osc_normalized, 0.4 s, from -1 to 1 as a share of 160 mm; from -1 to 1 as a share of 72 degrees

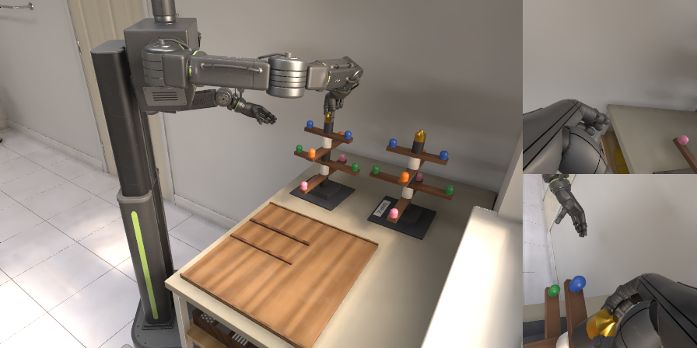R 563 11 302, -1 0 -100, -2 100 0, 22, tips 12 22 104, 20 58 105, 5 56 105, -9 35 48, -16 29 50. L 371 260 200, 61 -61 -51, -63 -76 16, 81, tips 13 10 103, 18 -89 104, 3 -90 105, -11 -90 102, -24 -88 86. Base. Camera 257 -1151 742, 5 87 -49, 100 -6 -1

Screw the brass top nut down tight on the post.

[-0.001, 0.002, 0.001, -0.003, -0.001, -0.227, 0.82, 0.000, 0.000, 0.000, 0.000, 0.000, 0.000, 0.000, 0.000, 0.000, 0.000, 0.000, 0.000, 0.000, 0.000, 0.000, 0.000, 0.000, 0.000, 0.000, 0.000, 0.000, -1.00, 0.000, 0.000, 0.000, 0.000, 0.000, 0.000, 0.000, 0.000, 0.000, 0.000, 0.000, 0.000, 0.000, 0.000, 0.000, 0.000, 0.000, 0.000]
